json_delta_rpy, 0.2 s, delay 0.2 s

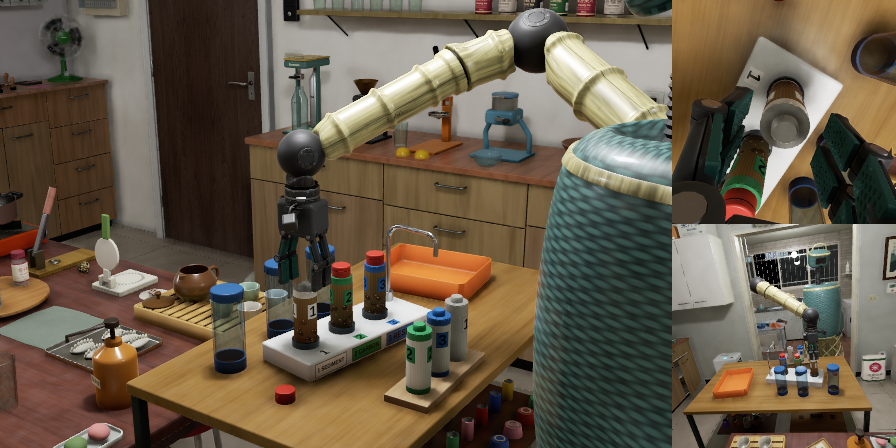R 714 72 1069, -1 0 -100, 95 30 -1, 61. Base. Camera -454 936 1616, 74 -60 -29, -63 -78 -1

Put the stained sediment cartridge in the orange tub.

{"arm": {"position": {"x": -0.4, "y": 0.3, "z": -8.0}}}
